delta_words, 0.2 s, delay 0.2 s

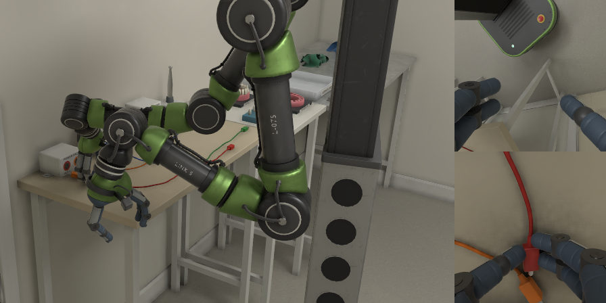R -354 750 1552, -6 100 3, -39 1 -92, 7, tips 0 -13 144, 12 10 146, -12 14 146. L -184 643 1095, 21 94 26, -82 32 -49, 59, tips 0 39 145, 12 -37 147, -12 -37 147. Base. Camera 769, 2 39 92, 100 -5 0

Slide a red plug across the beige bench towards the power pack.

R right 0 open 19t500489502i500512501m500507500 L right 0 open 1t500500500i500500500m500500500 B500500500
